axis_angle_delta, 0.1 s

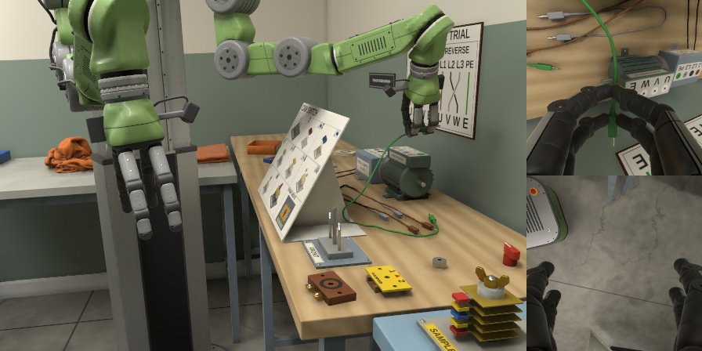R 554 -259 195, 8 6 -100, 98 -20 7, 126, tips 18 -74 147, 18 74 147, -18 74 147, -18 -74 147. L 451 470 215, -32 33 -89, -80 41 44, 0, tips 19 1 146, 18 -8 148, -18 -12 146, -18 9 145. Base. Camera 1109 -466 381, -79 57 -24, 59 81 -4

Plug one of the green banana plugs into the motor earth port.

right position: 0.0 0.0 0.0; ring: 0.0 0.0 0.0
left position: -1.9 0.6 1.4; rotation: -0.05 0.61 -0.79 14.2; thumb: 0.0 -3.8 -3.2; index: 0.0 5.2 -5.0; middle: 0.0 4.9 -4.1; ring: 0.0 -4.7 -4.2
base: 0.0 0.0 0.0
